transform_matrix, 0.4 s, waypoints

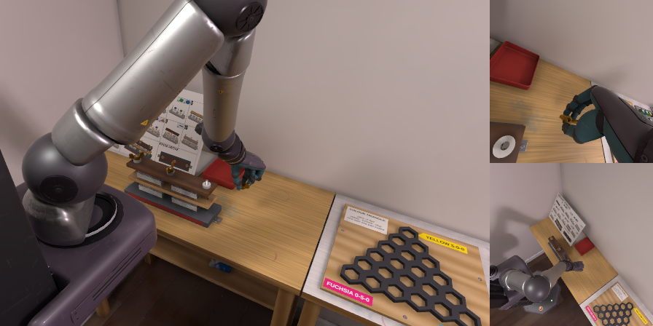R 474 -134 137, 1 0 -100, 93 -37 1, 9, tips 15 32 125, 24 56 125, 6 57 125, -11 43 56, -22 42 51. Base. Camera -204 -398 700, 77 30 -56, 41 -91 8
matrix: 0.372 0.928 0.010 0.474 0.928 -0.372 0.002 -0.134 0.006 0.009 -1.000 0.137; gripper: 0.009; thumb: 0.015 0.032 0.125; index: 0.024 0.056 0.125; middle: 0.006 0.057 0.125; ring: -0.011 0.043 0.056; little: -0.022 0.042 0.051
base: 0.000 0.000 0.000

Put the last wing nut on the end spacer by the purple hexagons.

matrix: 0.777 0.630 0.002 0.441 0.630 -0.777 -0.004 -0.056 -0.001 0.004 -1.000 0.177; gripper: 0.000; thumb: 0.017 0.042 0.122; index: 0.023 0.051 0.123; middle: 0.006 0.052 0.122; ring: -0.011 0.043 0.055; little: -0.021 0.041 0.052
